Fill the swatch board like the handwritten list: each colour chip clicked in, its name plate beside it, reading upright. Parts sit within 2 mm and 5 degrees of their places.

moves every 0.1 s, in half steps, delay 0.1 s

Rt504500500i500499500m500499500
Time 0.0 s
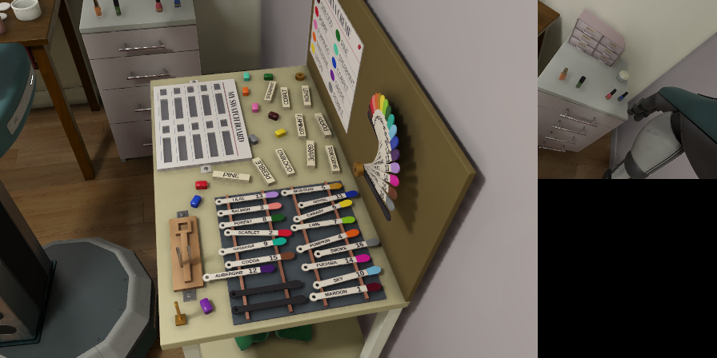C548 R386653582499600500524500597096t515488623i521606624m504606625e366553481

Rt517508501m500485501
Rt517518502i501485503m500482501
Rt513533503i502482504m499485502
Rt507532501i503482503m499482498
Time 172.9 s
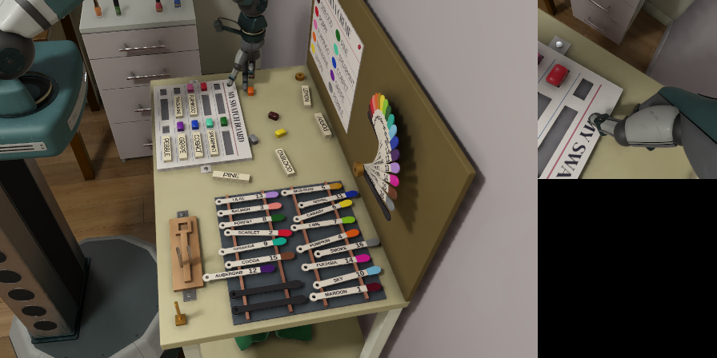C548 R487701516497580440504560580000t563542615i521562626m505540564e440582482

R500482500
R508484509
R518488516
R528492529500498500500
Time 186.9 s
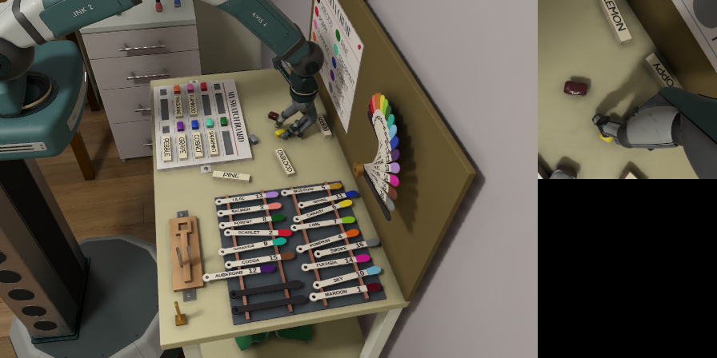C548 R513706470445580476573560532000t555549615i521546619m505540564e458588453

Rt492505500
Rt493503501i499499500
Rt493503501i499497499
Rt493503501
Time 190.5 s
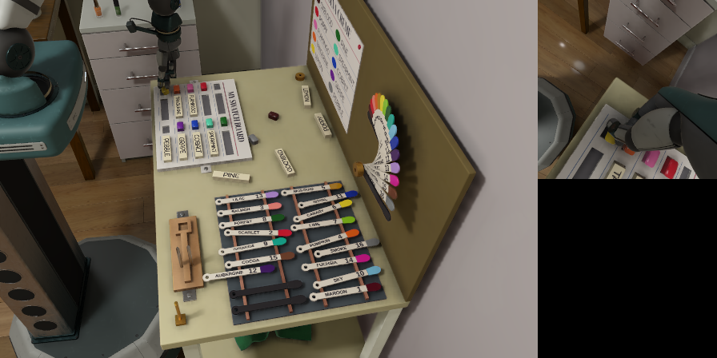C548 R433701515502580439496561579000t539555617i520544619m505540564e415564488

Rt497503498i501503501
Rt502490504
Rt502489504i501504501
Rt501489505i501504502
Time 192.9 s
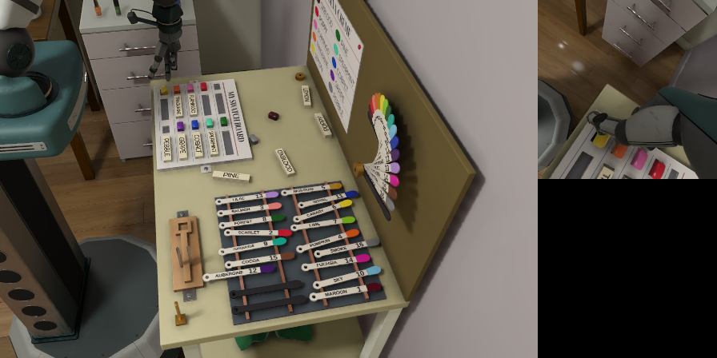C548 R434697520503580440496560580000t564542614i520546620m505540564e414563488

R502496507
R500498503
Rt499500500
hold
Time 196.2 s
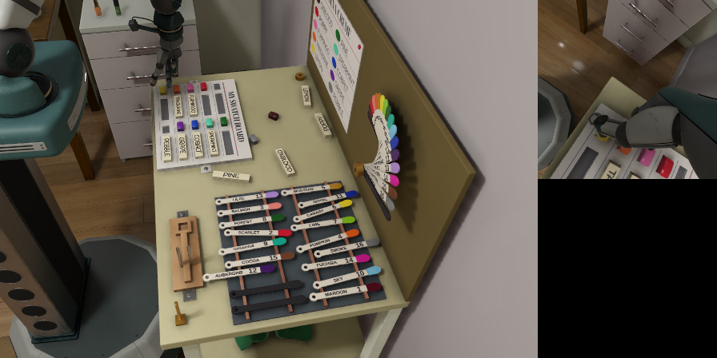C548 R435700516502580440496561580000t562542614i520545619m505540564e416564488

R514480501
R535488504
R555496508
R578500511500498500500
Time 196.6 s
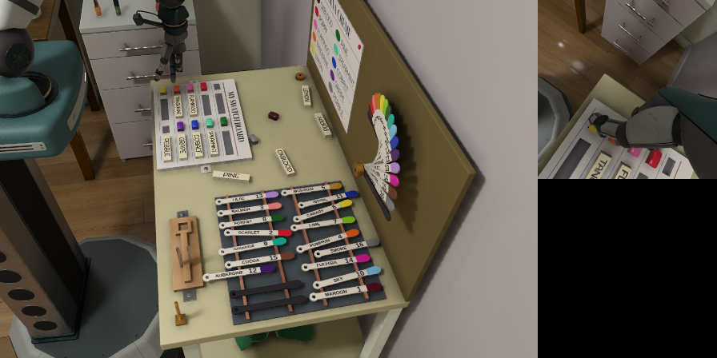C548 R441697517502580440496560580000t562542614i520545619m505540564e418564486

R598500511
R610500513501498498500
R611500514
R611500514500496500500
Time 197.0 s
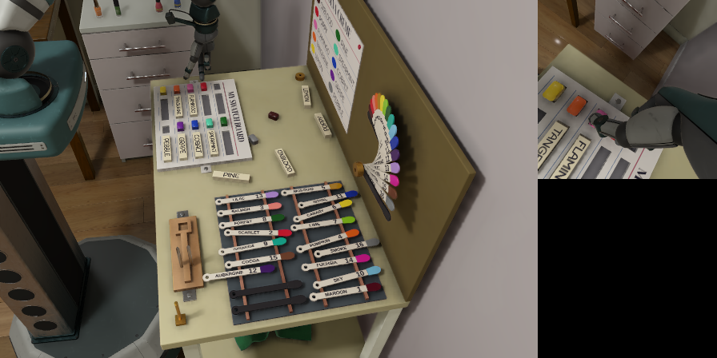C548 R463697520503580440496560580000t562542614i520545619m505540564e428571485

R611500514
R614500514
R614500514501498498500
R611500514
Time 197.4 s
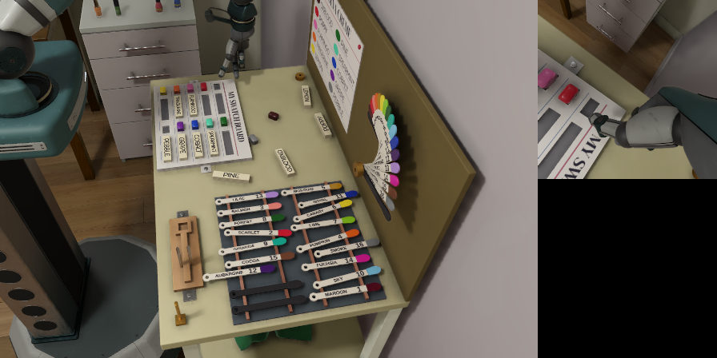C548 R487697522504580440494561579000t562542614i520545619m505540564e439583485

R608500514501496498500
R598500514
R584500510
R558500507
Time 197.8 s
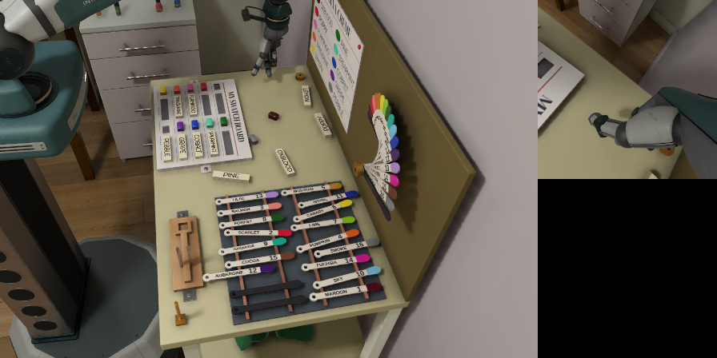C548 R508697525505580440493561579000t562542614i520545619m505540564e447602484

R535498504
R518498504
hold
hold
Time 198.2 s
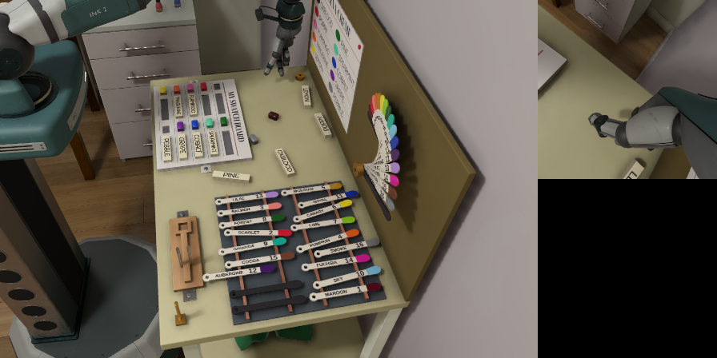C548 R513697526505580440493560579000t562542614i520545619m505540564e449609484

hold
Ri501510505
Ri501516506
Ri501515505
hold
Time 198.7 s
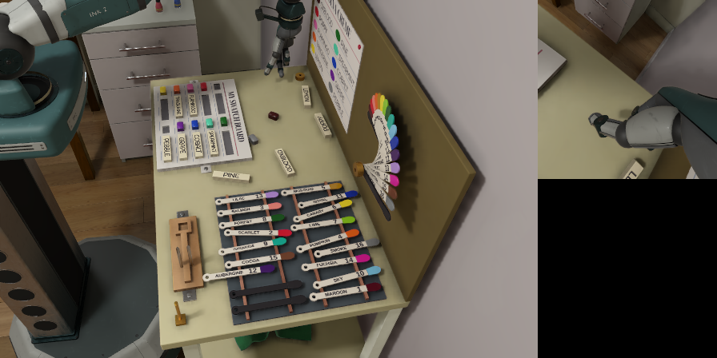C548 R513697526505580440493560580000t562542614i521557624m505540564e449608484

hold
hold
Rt500501500
hold
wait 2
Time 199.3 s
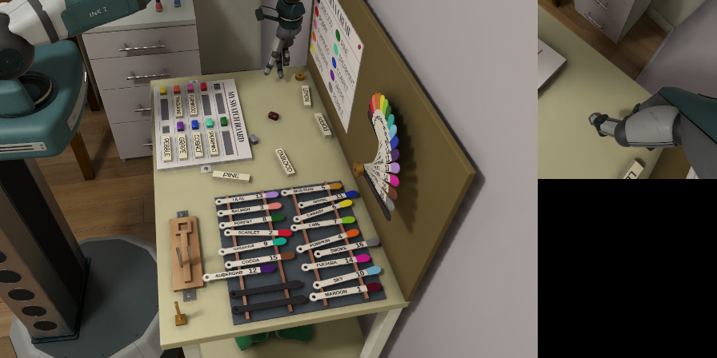C548 R513697526505580440493560580000t562543615i522562625m505540564e449608484

R508500493505500494500
R517498485510500487500
R529496472516500477500t500499500
R541498464520498468500
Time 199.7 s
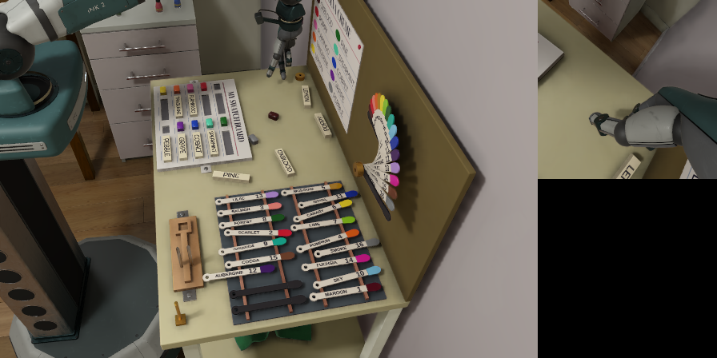C548 R517697523513583445498555583000t562543614i522562625m505540564e449600481

R545498459523498465500
R545498459520500465500
R547498460516500467500
R547498463514500470500
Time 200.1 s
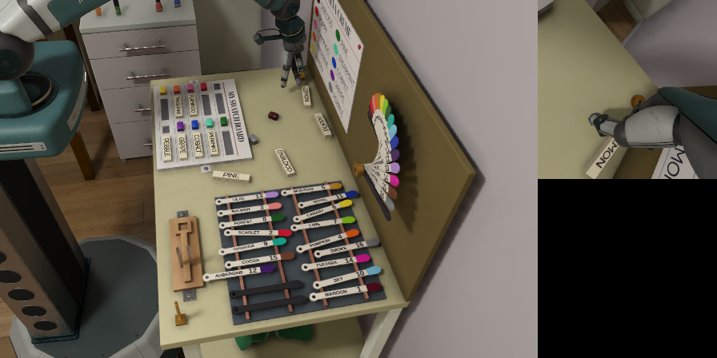C548 R527697515534584457510542590000t562542615i522562625m505540564e449587474

R538498471508500481500
R528500481503500490500
R515514491
R505526497
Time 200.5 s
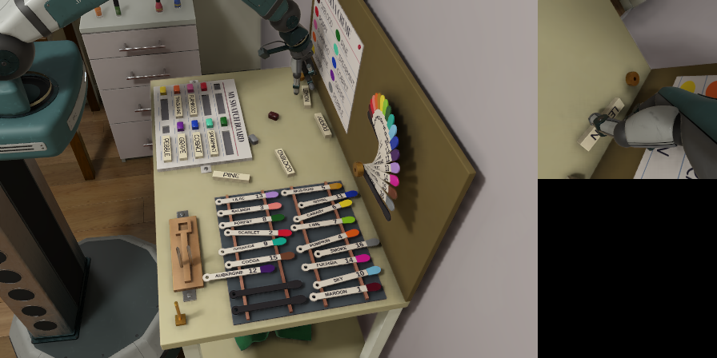C548 R533697511542582460514537592000t562542615i522562625m505540564e450587472

R501524498
R498518499
R494508501
R488502499
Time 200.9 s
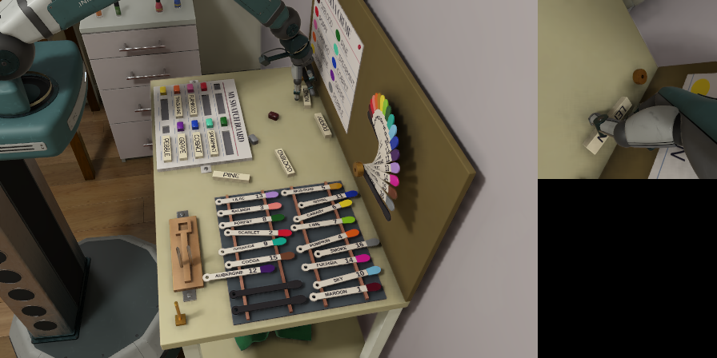C548 R533702511542582460514537592000t562542615i522562625m505540564e451590472

R478500498
R471498498502500501500
R467500497
R467500497
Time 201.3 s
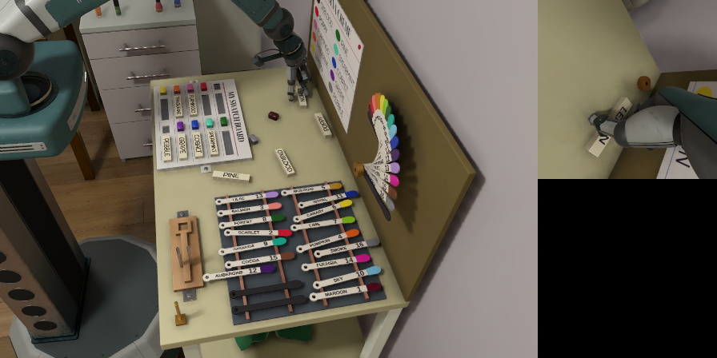C548 R528701510542582461514537592000t562542615i522562625m505540564e450587472

R465500496
R465500496502500501500
R467500497
R468500498
